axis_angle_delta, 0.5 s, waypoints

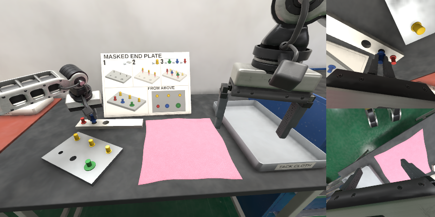R 392 -95 1030, 0 0 -100, 0 100 0, 110. L 532 431 872, 28 19 -94, -54 84 0, 14. Base. Camera 127 22 1215, 82 20 -53, 24 -97 0

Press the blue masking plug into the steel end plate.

right position: 0.0 0.0 0.0
left position: -8.6 -2.5 3.5; rotation: 0.03 -0.07 -1.00 3.0; gripper: 1.2
base: 0.0 0.0 0.0
